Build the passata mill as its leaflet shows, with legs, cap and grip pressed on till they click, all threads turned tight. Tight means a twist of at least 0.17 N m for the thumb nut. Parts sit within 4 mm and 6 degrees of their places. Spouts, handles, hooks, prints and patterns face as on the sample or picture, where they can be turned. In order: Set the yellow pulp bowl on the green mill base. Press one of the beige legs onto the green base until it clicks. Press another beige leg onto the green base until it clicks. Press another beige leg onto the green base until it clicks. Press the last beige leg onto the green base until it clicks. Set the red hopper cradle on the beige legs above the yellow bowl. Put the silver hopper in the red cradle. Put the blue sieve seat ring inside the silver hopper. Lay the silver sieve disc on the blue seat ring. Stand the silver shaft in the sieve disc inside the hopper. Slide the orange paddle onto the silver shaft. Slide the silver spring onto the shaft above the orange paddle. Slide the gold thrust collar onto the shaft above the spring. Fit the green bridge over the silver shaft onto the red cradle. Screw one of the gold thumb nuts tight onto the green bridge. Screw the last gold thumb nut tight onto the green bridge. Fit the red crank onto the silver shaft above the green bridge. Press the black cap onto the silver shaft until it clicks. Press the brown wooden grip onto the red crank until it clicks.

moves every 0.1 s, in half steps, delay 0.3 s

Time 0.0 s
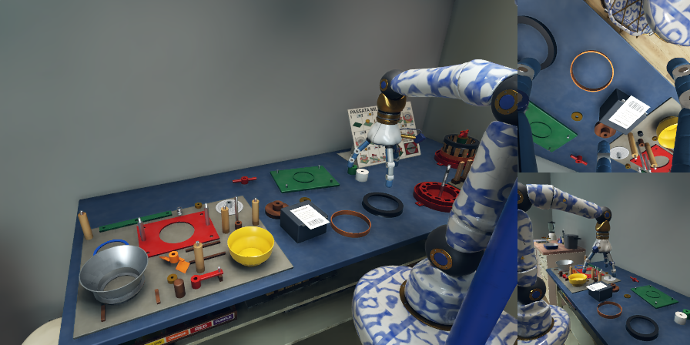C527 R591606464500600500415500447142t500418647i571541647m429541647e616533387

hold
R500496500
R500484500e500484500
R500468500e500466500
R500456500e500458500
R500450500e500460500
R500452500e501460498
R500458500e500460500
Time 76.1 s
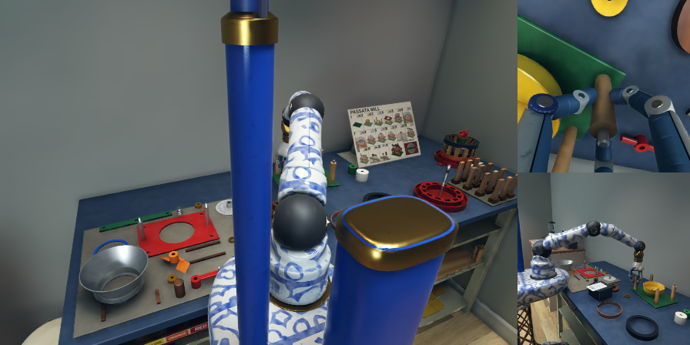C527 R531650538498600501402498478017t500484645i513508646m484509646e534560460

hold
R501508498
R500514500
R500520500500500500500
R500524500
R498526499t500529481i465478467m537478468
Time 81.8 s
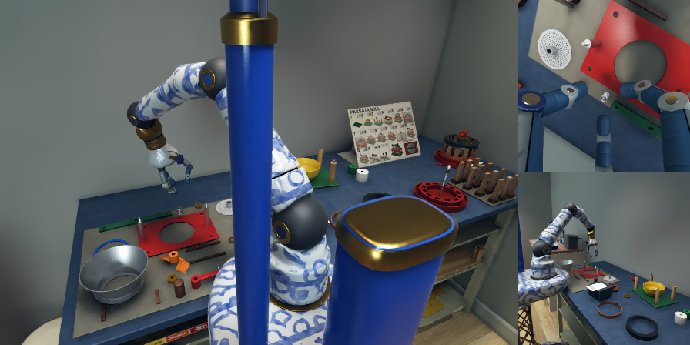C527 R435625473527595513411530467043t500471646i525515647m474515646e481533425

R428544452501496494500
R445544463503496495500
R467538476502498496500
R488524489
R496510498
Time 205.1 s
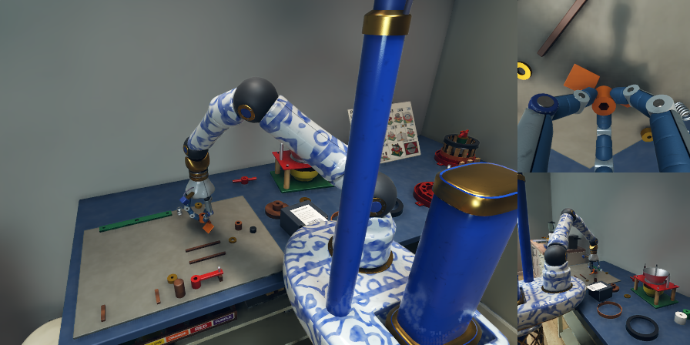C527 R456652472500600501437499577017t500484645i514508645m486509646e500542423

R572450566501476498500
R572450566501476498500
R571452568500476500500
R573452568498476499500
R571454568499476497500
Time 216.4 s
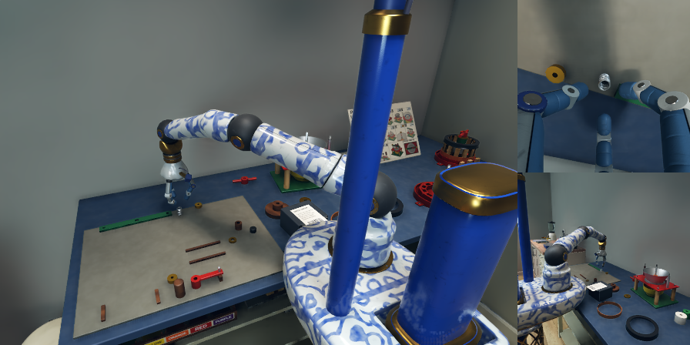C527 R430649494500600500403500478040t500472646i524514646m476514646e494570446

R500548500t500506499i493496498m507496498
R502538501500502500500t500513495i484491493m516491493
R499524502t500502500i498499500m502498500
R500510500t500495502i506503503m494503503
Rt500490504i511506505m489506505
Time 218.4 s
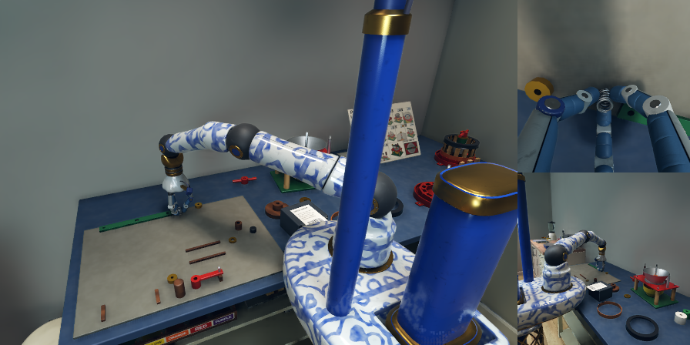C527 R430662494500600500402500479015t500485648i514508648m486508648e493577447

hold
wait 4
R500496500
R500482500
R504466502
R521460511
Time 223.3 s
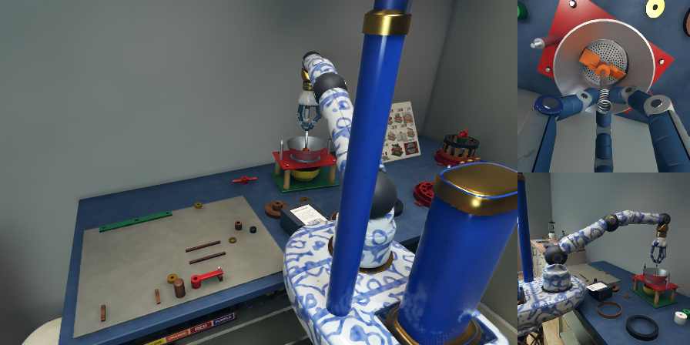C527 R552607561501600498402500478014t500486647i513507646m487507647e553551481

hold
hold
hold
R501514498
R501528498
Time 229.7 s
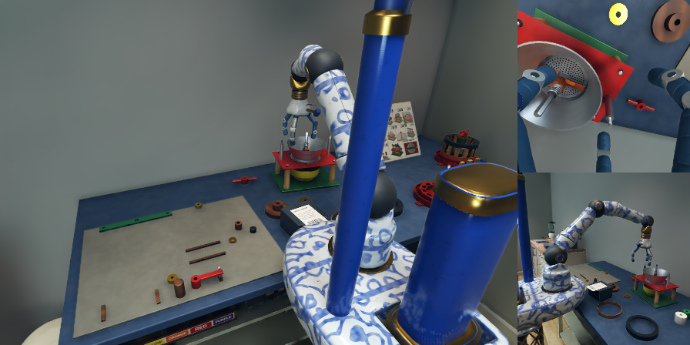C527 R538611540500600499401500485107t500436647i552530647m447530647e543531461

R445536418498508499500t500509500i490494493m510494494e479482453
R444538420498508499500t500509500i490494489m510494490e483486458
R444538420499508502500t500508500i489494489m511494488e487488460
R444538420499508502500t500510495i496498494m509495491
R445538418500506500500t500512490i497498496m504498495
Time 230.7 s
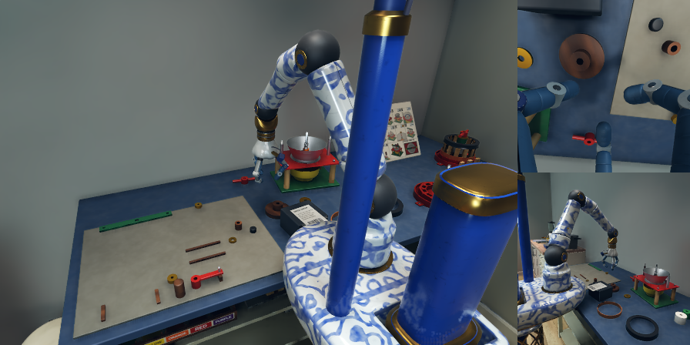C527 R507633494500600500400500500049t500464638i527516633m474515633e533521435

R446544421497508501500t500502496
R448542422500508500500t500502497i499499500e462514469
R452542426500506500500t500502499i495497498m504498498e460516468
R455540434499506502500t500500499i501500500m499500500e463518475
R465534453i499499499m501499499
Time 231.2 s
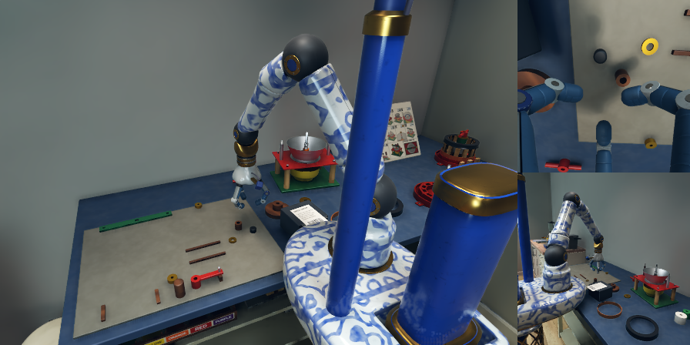C527 R492645472500600500400500508044t500468634i525515632m476514633e525522428

R480524472499502502500t500505498i497498499m503498499
R493512487t500501500i501501501m499501501
hold
Rt500499501m497502501
hold
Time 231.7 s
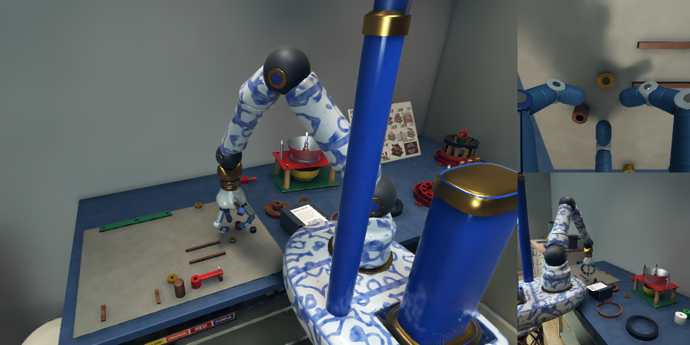C527 R481655457500600500401500512040t500470632i523513632m477513632e516527422

R500500500
R501512498501500498500
R502528496
R500540496501502498500
R501544498
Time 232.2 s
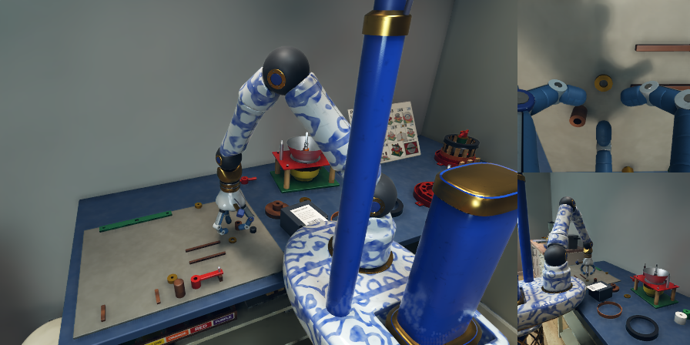C527 R481655457500600500401500513041t500471633i524514633m475514632e516527422

R500536500
R500524500
R502514501
R502510501
R500506500
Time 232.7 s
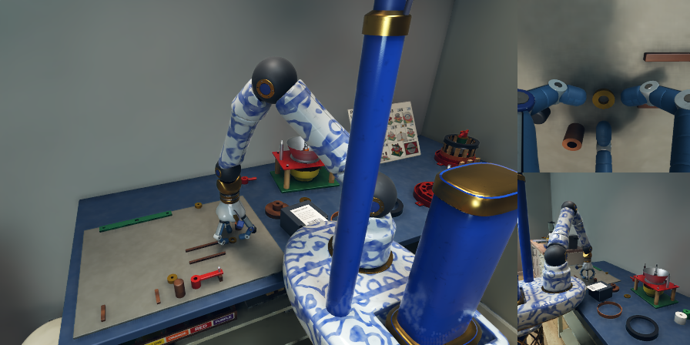C527 R481665456501600500401501513042t500471633i524514633m475514632e510533425

hold
hold
Rt500507500i496498500m504498500
hold
hold
Rt500503500i496498500m504498500
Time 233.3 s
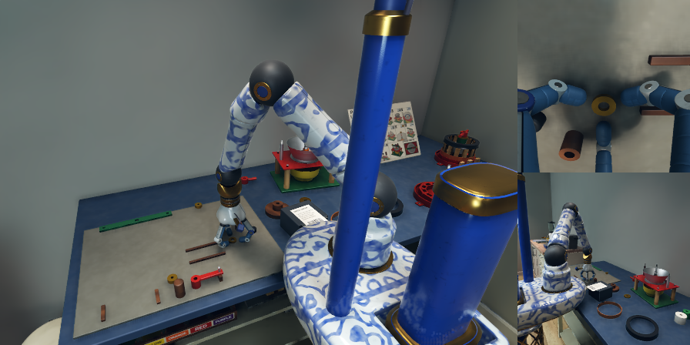C527 R481667456501600500401501513041t500471633i524514632m475514632e509534426

Rt500502500i496498500m504498500
Rt500502500
Rt500503500i496498500m504498500
Rt500503500i496498500m504498500
Rt500503500m504498500
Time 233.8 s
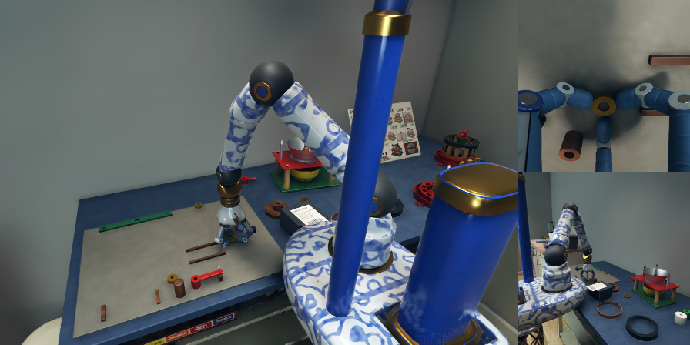C527 R481667456501600500401501513029t500479632i519511632m480512632e509534426

Rt500501500i501500500m504497500
Rt500500499i499499499m501499499
Rt500502498i496497497m503498497
Ri496497498m502498498
Rt500502499i497498499
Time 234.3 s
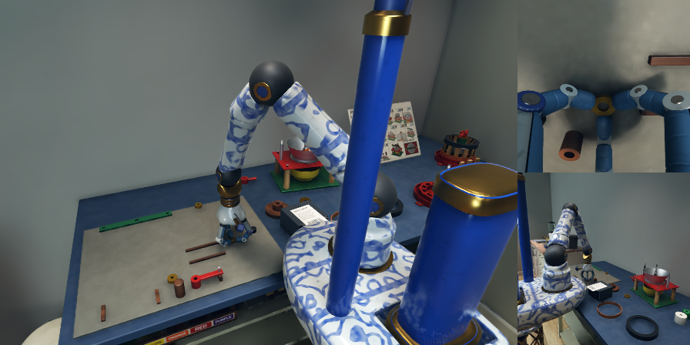C527 R481667456501600500401501513021t500481633i516510632m485509633e509534426

hold
Rm502499499
Ri497498499
hold
R500496500
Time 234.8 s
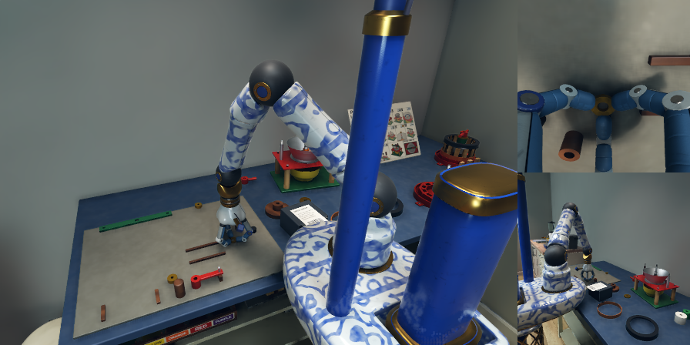C527 R481667456501600500401501513020t500481632i515509632m485509632e509534426

R500490500
R500482500i497498498
R500476500
R505466507t500502499m503498499
R513454518
R525444535
R537438555m503498498
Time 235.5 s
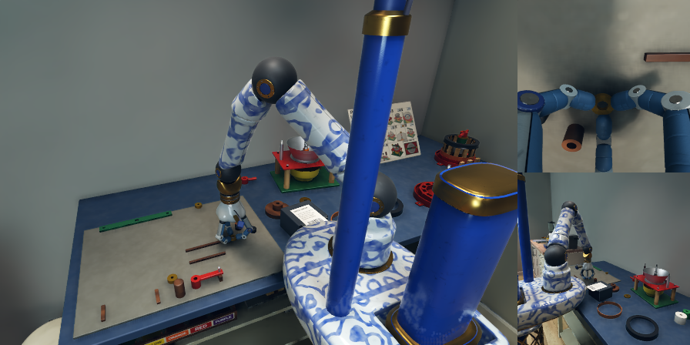C527 R481664456501600500401501513020t500481632i515509632m485509632e511532425

R545440566t500503499i496498498
R550444575
R551446575e534482517
R552448578e530486515
R552450578
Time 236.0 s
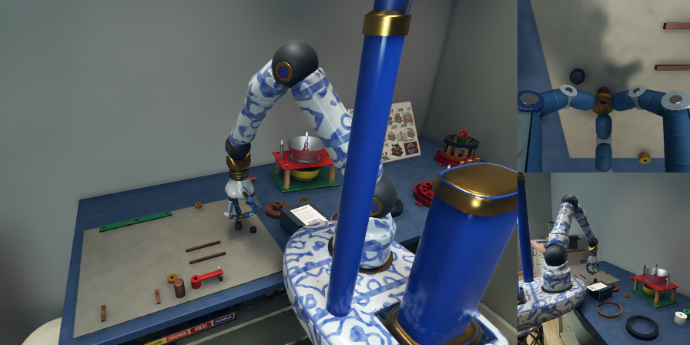C527 R489648468501600500401501513020t500481632i515508632m485509632e522524427

R552452578
R552452578
R552454578
R553454581
R554456579
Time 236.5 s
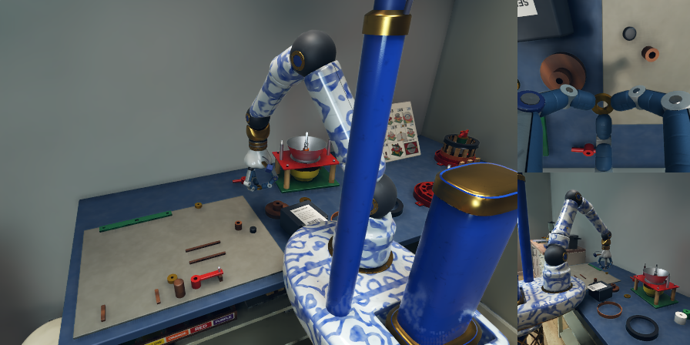C527 R504634489501600500401501513020t500481632i515509632m485509632e532520433

R554458579500498500500
R554458579
R554458579e504518540
R555460582
R555460582
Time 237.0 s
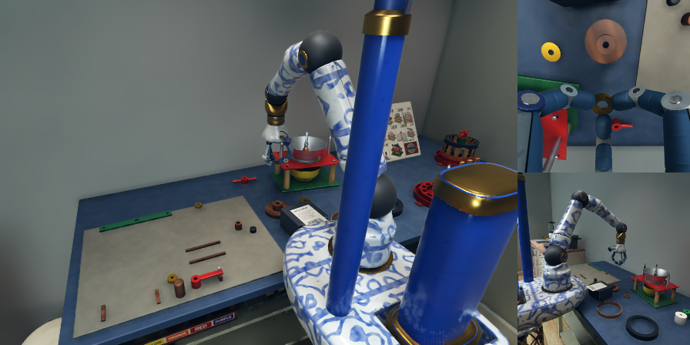C527 R519621511501600499401501513020t500481632i515509632m485509632e537521442

R556462580
R556462580
R555464582
R553468581
R550472575
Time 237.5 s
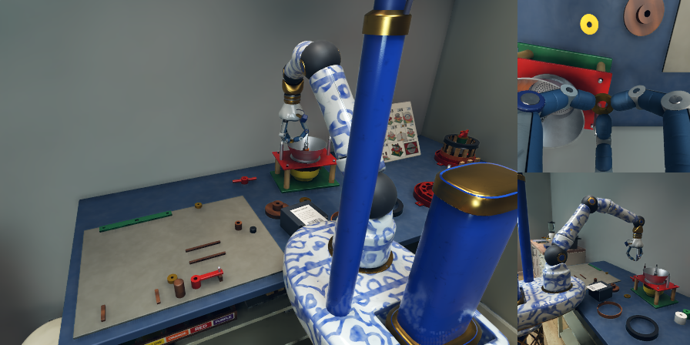C527 R534610534501600499401501513020t500481632i515509632m485509632e539528455

R543476565
R535482554
R527492540
R518500527
R509502513
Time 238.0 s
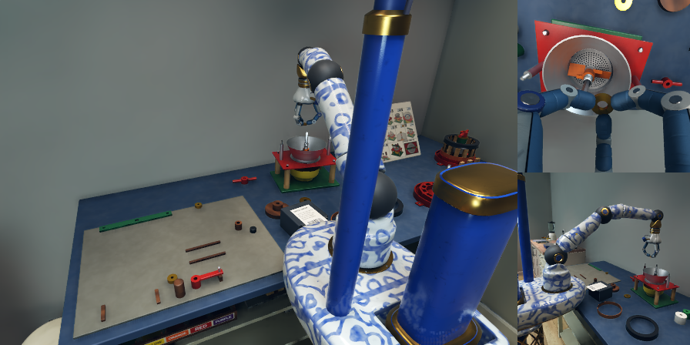C527 R548601555501600499401501513020t500481632i515509632m485509632e548542474

R502502505
hold
R500500500
hold
R500510500499500502500
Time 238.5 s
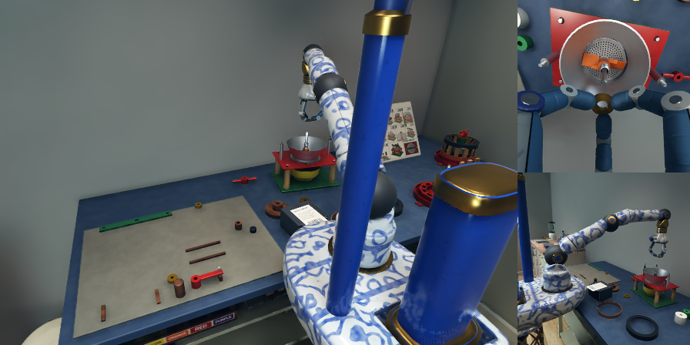C527 R553600561501600500401501513020t500481632i515509632m485509632e553551481

R500526500
R498540499497500501500
R496548498496500498500i497497497m503497497
R498544499
R499530502
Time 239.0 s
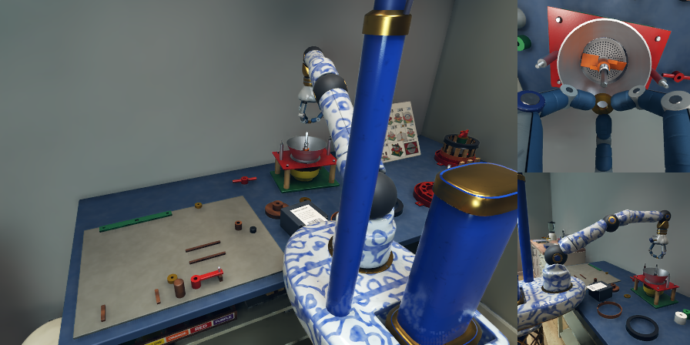C527 R553603561500600499401500513020t500481632i515509632m485509632e553551481

R500518500
R500516500
R500510500
hold
hold
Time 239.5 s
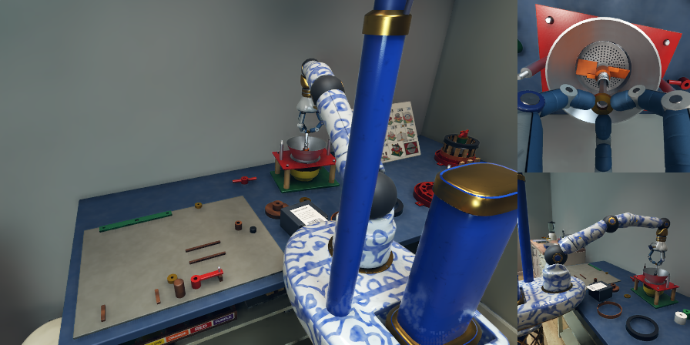C527 R552613561501600497401501513020t500481633i515508632m485508632e551552482

hold
hold
R498512499t500503498i497498498m503498499
R498526499497500501500
R498534499e489512504
R499538497
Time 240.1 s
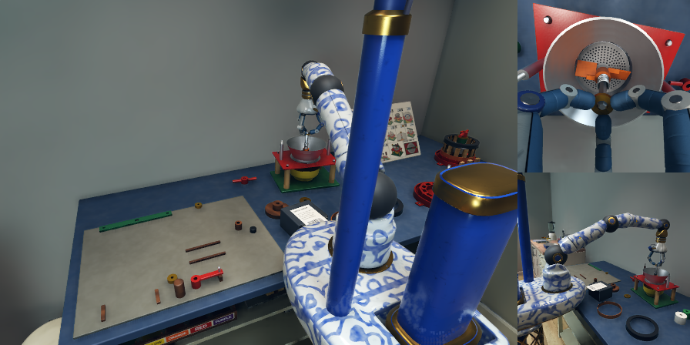C527 R552615561501600498401501513020t500481633i515508632m485508632e551552481

R499530497
R500518500
R500508500
hold
hold
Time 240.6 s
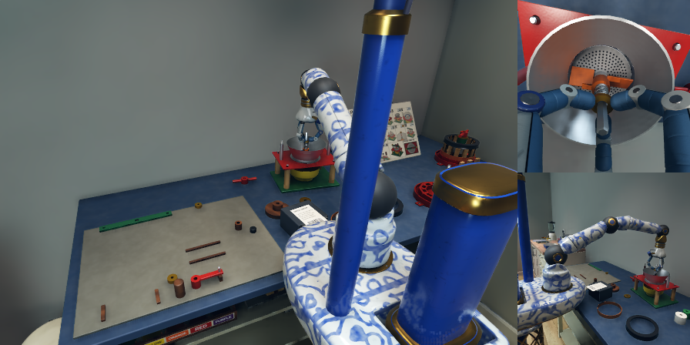C527 R552623561500600496401501513020t500481633i515508632m485508632e549554482

hold
hold
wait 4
R500502500t500502499i498499499m502498499
Rt500501500i499500500m501500500
Rt500499500i501500500m499500500
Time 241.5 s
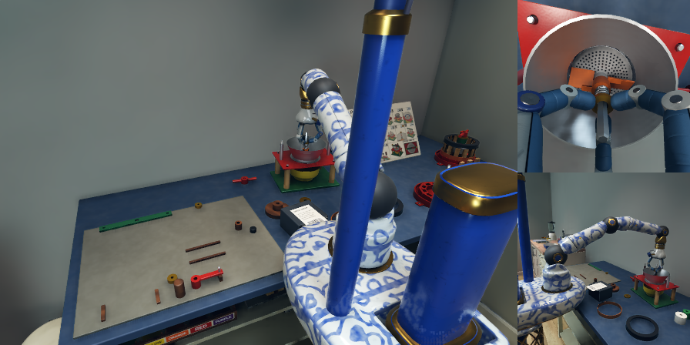C527 R552624561500600496401501513020t500481632i515508632m485508632e549554482

Rt500498500i501501500m498501500
Rt500497500i502501500
Rt500496500i503502500m497502500
Rt500493500i507504500m494504500
Rt500493500i507504500m493504500
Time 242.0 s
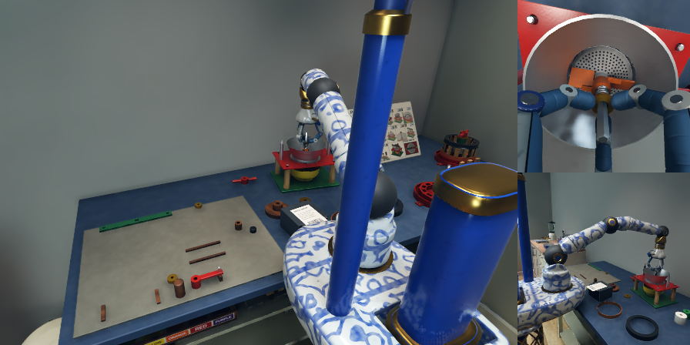C527 R552625561500600496401501513021t500481632i516508632m484509632e548554482

Ri506504500m494504500
hold
R501494498
R501476498
R500454500
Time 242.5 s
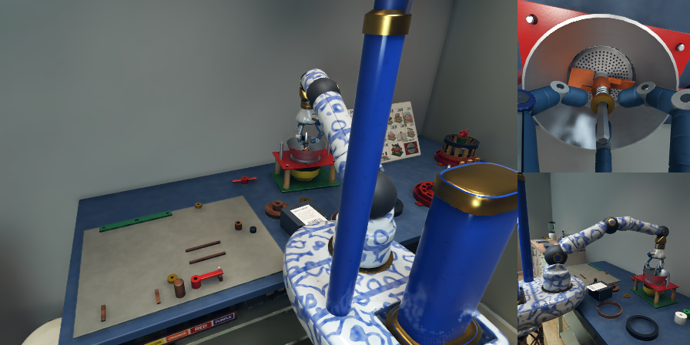C527 R552625561500600496401501513037t500472632i523513632m477513632e548554482

R500432500
R500426500
R501442498
R501464498
R500484500
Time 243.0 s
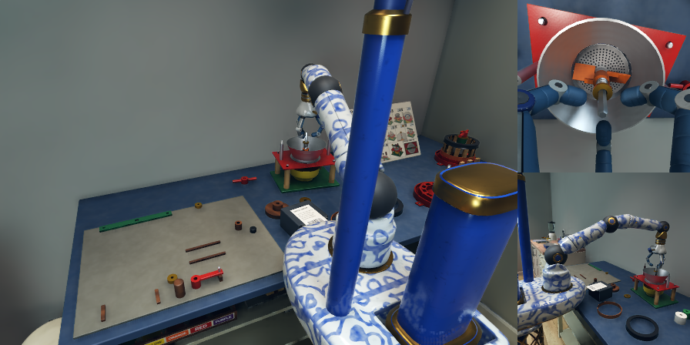C527 R552615561500600497401501513041t500472632i524514632m476514632e550553481

hold
hold
hold
R500498500 B500501500
B500507500
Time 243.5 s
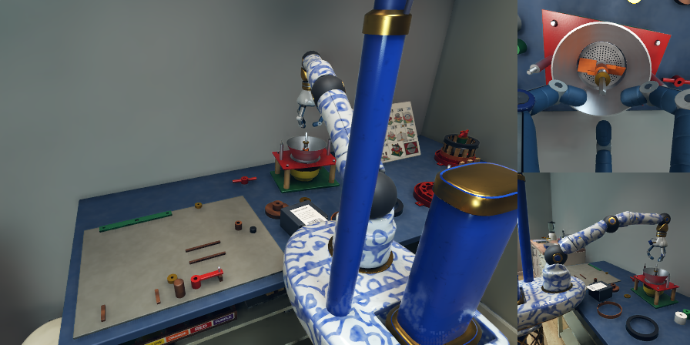C527 R552606560500600496401501513041t500472632i524514632m476514632e552553482

B500517500
B499527500
B499536500
B499543500
B499548500
B499550500
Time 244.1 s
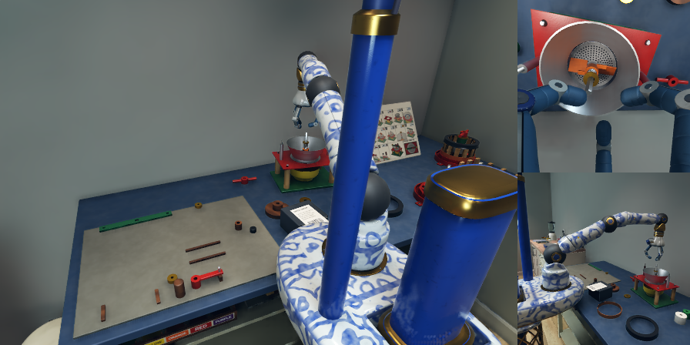C527 R546606558500600496401501513041t500472632i524514632m476514632e546553479

B499549501
B499546501
B499542500
B500534500
B500526500
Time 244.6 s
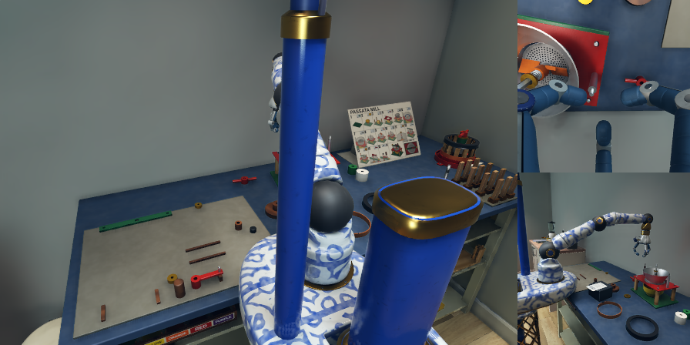C527 R521606547500600496401501513041t500472632i524514632m476514632e522553469

B500516500
hold
hold
R500500500 B500500500
R482500491500504500500t500497500i503502500m497502500
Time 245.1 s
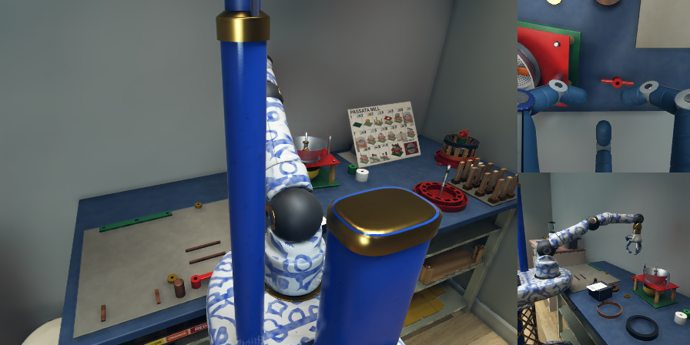C527 R505606540501600496401501513041t500472632i524514632m476514632e506553462

R463500481500510500500
R441510470500516500500
R423520461501520498500
R412528453501522498500
R412530453500522500500
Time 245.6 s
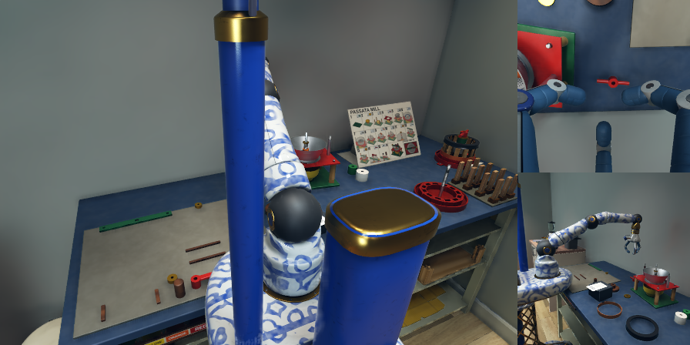C527 R501606538500600496401501516045t500470632i526515632m474515632e503550460

R413532455500522500500
R413534455500522500500
R412534453500522500500e448494465
R414534454502522501500e448500465
R414536456502522501500
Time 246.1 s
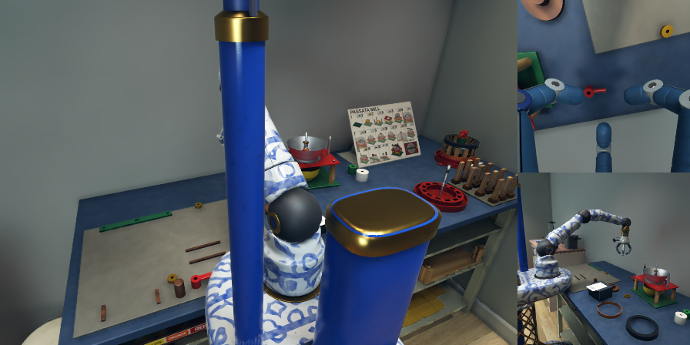C527 R478614526500600497407501536047t500469632i527516632m473516632e489542448

R414536456500522500500
R414536456500522500500
R414538454500524500500
R415538455500522500500
R414538456500522500500
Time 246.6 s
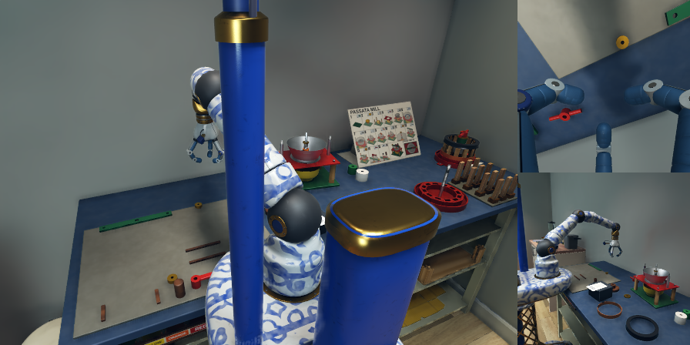C527 R454624514500600498417501555047t500469632i527516632m473516632e476542439

R414538456502522501500
R415538455502522501500e455530475
R417540456500522500500e454538476
R416542457500522500500
R414542456501522503500
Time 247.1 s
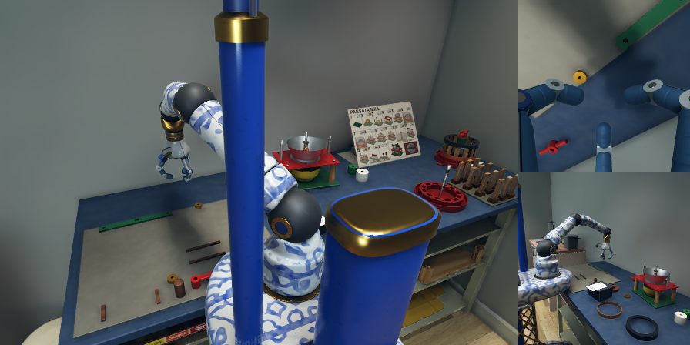C527 R430635501500600499431501573047t500469632i527516632m473516632e464548432

R417542456501522503500
R423542458502522501500
R431540465502520501500
R452532475499514502500
R471522485499508502500
